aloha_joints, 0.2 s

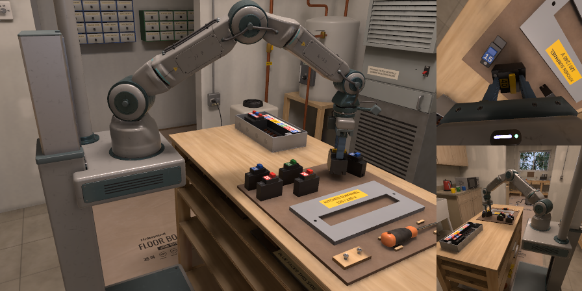R joints 28 52 12 73 -11 56 21, 647 -231 95, 0 0 -100, -59 -81 0, 41. Torso joints 529. Base. Camera -120 -970 521, 39 84 -38, 91 -42 0
[0.493, 0.906, 0.203, 1.278, -0.189, 0.972, 0.366, 0.38, 0.529, 0.000, 0.000, 0.000]

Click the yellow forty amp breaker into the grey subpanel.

[0.491, 0.834, 0.225, 1.269, -0.187, 1.057, 0.337, 0.29, 0.529, 0.000, 0.000, 0.000]
